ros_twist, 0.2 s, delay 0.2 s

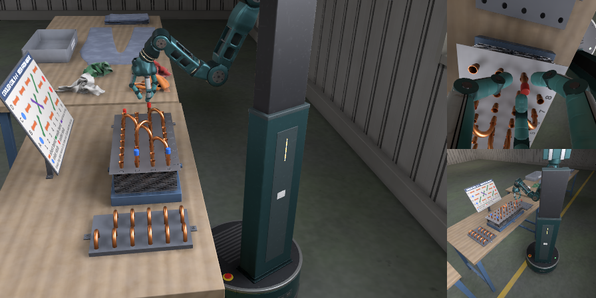R 240 391 204, 0 -1 -100, -73 -69 1, 30, tips 0 -23 152, 20 12 152, -20 12 152. Base. Camera -1284 1243 869, 68 -57 -46, -62 -78 3

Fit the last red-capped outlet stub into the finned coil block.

twist: {linear: {x: 0.193, y: -0.021, z: -0.103}, angular: {x: 0.03, y: 0.00, z: -0.36}}
gripper: {position: 0.030}
thumb: {thumb_x: 0.000, thumb_y: 0.000, thumb_z: 0.000}
index: {index_x: 0.000, index_y: 0.000, index_z: 0.000}
middle: {middle_x: 0.000, middle_y: 0.000, middle_z: 0.000}
cmd_vel: {linear: {x: 0.000, y: 0.000}, angular: {z: 0.00}}
